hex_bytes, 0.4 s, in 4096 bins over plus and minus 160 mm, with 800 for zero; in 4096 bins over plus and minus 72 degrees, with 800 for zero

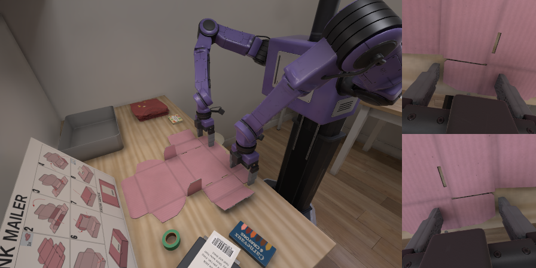R -2 536 734, 2 100 -3, -50 4 86, 94. L 134 536 503, -2 100 3, -51 -3 86, 93. Base. Camera 550, -3 57 82, 100 5 0

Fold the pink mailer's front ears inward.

7FE78875A80080080003180387B75D80080080003E800800800
